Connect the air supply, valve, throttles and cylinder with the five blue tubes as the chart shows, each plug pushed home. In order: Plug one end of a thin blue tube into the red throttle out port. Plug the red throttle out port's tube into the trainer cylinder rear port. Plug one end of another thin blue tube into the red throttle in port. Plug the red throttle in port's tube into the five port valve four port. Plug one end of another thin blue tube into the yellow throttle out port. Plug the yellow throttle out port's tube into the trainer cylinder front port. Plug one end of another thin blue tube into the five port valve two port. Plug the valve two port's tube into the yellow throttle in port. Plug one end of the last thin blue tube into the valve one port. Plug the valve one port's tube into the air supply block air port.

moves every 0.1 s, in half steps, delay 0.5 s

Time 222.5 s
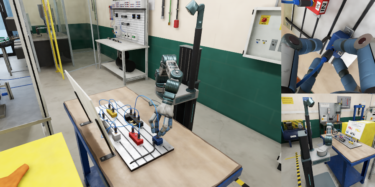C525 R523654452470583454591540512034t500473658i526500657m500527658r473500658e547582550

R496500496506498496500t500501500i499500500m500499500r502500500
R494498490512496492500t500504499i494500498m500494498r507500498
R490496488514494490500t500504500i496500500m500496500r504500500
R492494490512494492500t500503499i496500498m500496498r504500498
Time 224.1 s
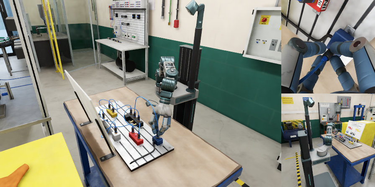C525 R522653450478589460593532520014t500484658i517500658m500517658r483500658e544585546

hold
R498496500504500496500
R498494500510500492500
R498496500512500492500
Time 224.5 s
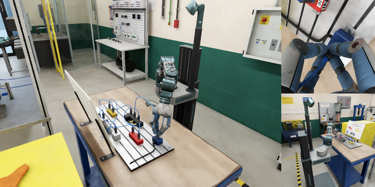C525 R522653450478589460593532520012t500485657i516500657m500516658r484500657e544585546

R500498502510500492500
R500502502
R498506502
R500512502
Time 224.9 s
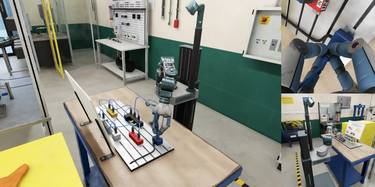C525 R522652450480591463593529521012t500485657i516500657m500516658r484500657e544587545

R500512502
R500510500
Rt500503498i494500497m500494496r505500497
Rm500493496r506500497
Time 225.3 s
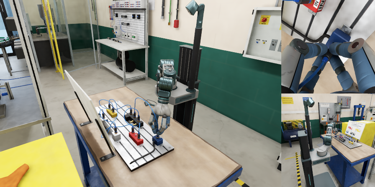C525 R522653450483593468594525522012t500485657i516500657m500516658r484500657e543590542

Ri494500497
Ri495500498m500495498r505500498
R500502500t500501500i498500500m500498500r501500500
Rt500499500i501500500m500501500r499500500
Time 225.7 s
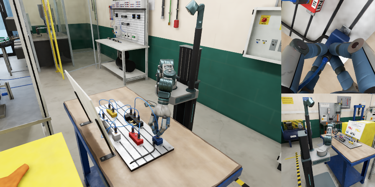C525 R522654451483593467594525522011t500485657i515500657m500516657r484500657e543589543

R500500500t500497500i503500500m500503500r497500500
hold
R500494500
R500490502t500503501i496500501m500496501r504500501
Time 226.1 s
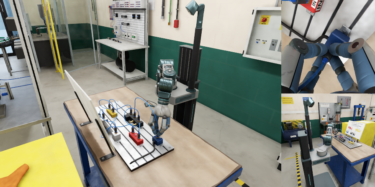C525 R522654451483593467594525522012t500485657i516500657m500516657r484500657e543589543

R502492502m500496501
Rm500496500r505500500
Ri498500499m500498499r502500499
R500500500t500514491i477500485m500477486r523500485
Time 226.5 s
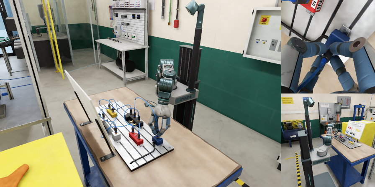C525 R522654451483593468594525522017t500483657i518500657m500519657r482500657e543589543

Rt500527480i459500467m500460468r541500467
Rt500535472i451500451m500451452r549500452
Rt500533474i452500453m500452454r547500454
Rt500532475
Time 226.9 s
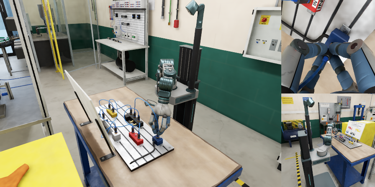C525 R522653451483593468594525522012t500485658i515500658m500516658r484500658e543589543

hold
hold
R500494500
R500482500e498484500
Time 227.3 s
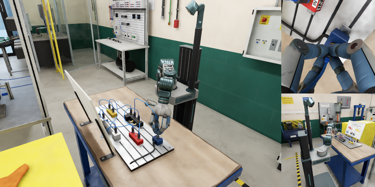C525 R522653451483593468594525522007t500488655i513500657m500514656r487500656e543589543

R500466500e496466500
R498458502e498456500
R500462502e500462500
R500476500e500476500
Re500490498
hold
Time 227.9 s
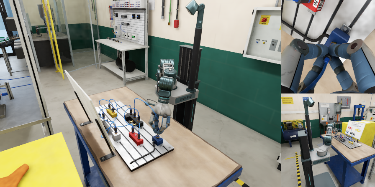C525 R522650451483593468594525522007t500488655i513500657m500514656r487500656e543585543

hold
hold
R500512500506500494500
R500526498512500488500
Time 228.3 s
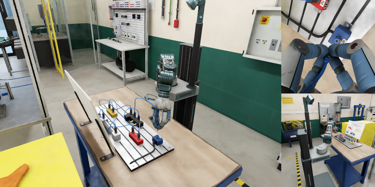C525 R522643451483593468594525522007t500488655i513500657m500514656r487500656e543580543

R498534498514500486500
R498532500514498488500
R498524500510498490500
R498518498506500494500
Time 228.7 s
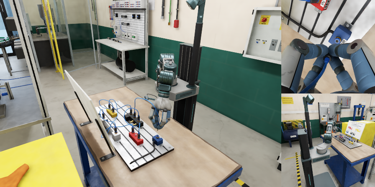C525 R522644451484593468594524522007t500488655i513500657m500514656r487500656e543581542

R496512500
R500510500
R500514502
R500516500t500531476i453500453m500453453
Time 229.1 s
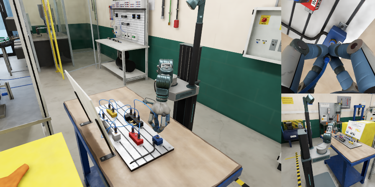C525 R522650451492597478596513525007t500488655i513500657m500514656r487500656e540592536

R502514502
hold
R500510500502500498500
hold
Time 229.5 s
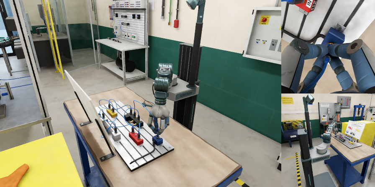C525 R522654451494598479596512525007t500488655i513500657m500514656r487500656e540594535

hold
hold
R502514502504500500500
R500520502506500498500
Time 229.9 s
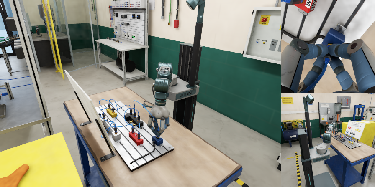C525 R522654451494598479596512525007t500488655i513500656m500513656r487500656e539594535

R500526500
R500530500506500498500
R502534502508500498500t500532475m500453454r547500454
R502540502
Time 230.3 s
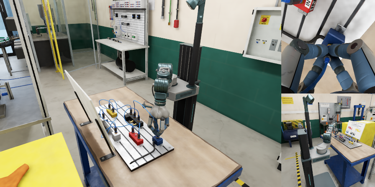C525 R522654451494598479596511525007t500488655i513500656m500514656r487500656e540595535

hold
hold
hold
R502524502
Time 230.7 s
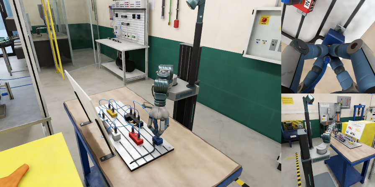C525 R522656451495598482596510525007t500488655i513500656m500513656r487500656e540601532

R502516502t500525482i461500468m500461468r539500468
R502508502502500500500t500509495i485500492m500485492r515500492e504488500
R502500502498500500500t500499500i501500500m500501500r499500500e506454510
R502498502t500497500i503500500m500503500r497500500e504460510
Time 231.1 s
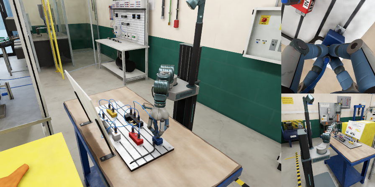C525 R522656451495598482596510525007t500488655i513500656m500513656r487500656e540601532

R502498502498500500500t500496500i505500500m500505500r495500500e502476504
R500498500494500502500t500486501i515500500m500514500r486500500
R502496502488500504500t500483501i515500500r486500500
Rt500489501i510500500r490500500
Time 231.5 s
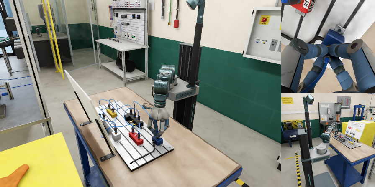C525 R522656451495598482596510525008t500487655i514500657m500514657r486500657e542598532

Rr496500500
R498502500t500501501
hold
hold
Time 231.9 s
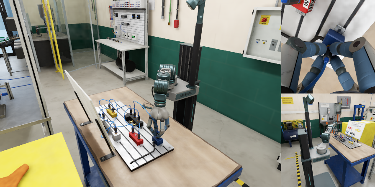C525 R522656450494598479596511525027t500477656i523500657m500523657r477500657e543589536

hold
hold
R506494506490500508500
R512488514480502515500
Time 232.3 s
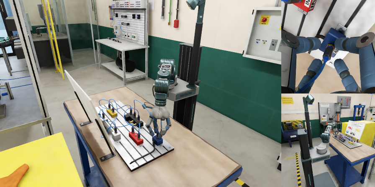C525 R522655451493597476596512524041t500470657i529500657m500529657r471500657e543587537

R517482522475502519500
R515484524473502519500
R513486526471502521500
R517484530471502521500
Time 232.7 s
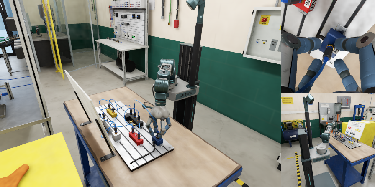C525 R522655451492596474596515524040t500470658i529500657m500529657r471500657e544584538

R521482533473502521500
R521482537475502519500
R525478541480502517500
R527472547486502512500
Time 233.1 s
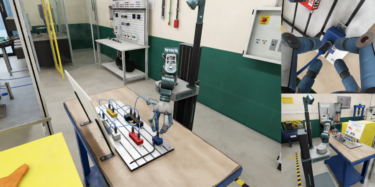C525 R525651455478587455593533517040t500470658i529500657m500529657r471500657e552568550

R535460557492500506500
R536450567
R540444569
R540442567
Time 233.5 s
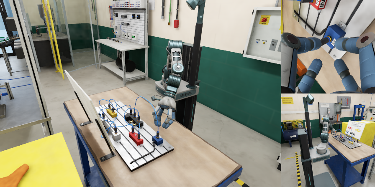C525 R530646464465572439587549508040t500470658i529500657m500529657r471500657e560560560

R540442565
R536444563
R531454553
R525464541e513500550
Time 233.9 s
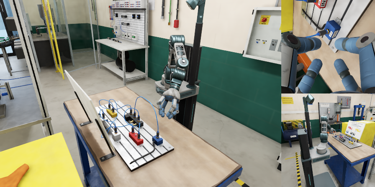C525 R537636476464569437586551507040t500470658i529500657m500529657r471500657e564553577

R513480522
hold
hold
hold
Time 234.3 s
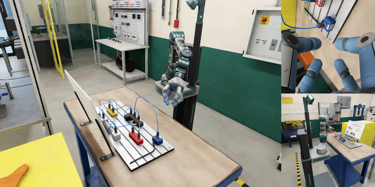C525 R544625489464569437586551507040t500470658i529500657m500529657r471500657e566551594

R502498500
hold
hold
hold
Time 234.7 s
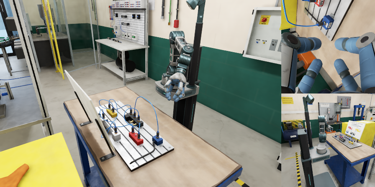C525 R546622492464570438586550507040t500470658i529500657m500529657r471500657e568551598

hold
hold
hold
hold
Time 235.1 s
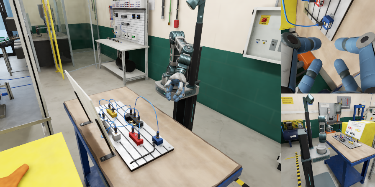C525 R546622492464570438586550507040t500470658i529500657m500529657r471500657e568551598

hold
hold
hold
hold
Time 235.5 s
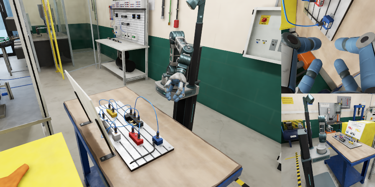C525 R546622492464570438586550507040t500470658i529500657m500529657r471500657e568551598

hold
hold
hold
hold
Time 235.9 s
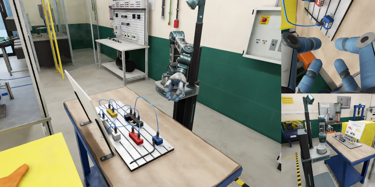C525 R546622492464570438586550507040t500470658i529500657m500530657r471500657e568551598

done
